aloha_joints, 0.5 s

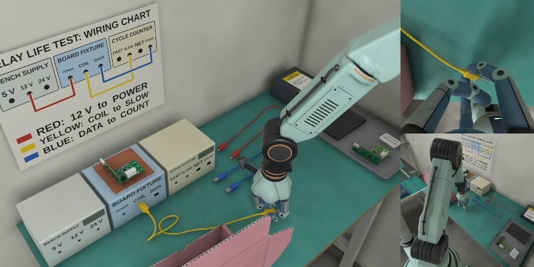R joints -31 28 114 -13 30 155, 363 228 847, 2 -3 -100, -39 -92 1, 20, tips 0 28 102, 12 2 143, -12 3 143. Torso joints 255. Base. Camera -19 764 1681, 57 -48 -67, -64 -77 0
[-0.548, 0.495, 1.996, -0.227, 0.525, 2.709, 0.14, 0.000, 0.028, 0.102, 0.012, 0.002, 0.143, -0.012, 0.003, 0.143, 0.255, 0.000, 0.000, 0.000]

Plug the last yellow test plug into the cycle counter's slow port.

[-0.570, 0.525, 1.837, -0.225, 0.608, 2.088, 0.11, 0.000, 0.028, 0.102, -0.010, 0.002, 0.131, 0.009, 0.001, 0.131, 0.255, 0.000, 0.000, 0.000]
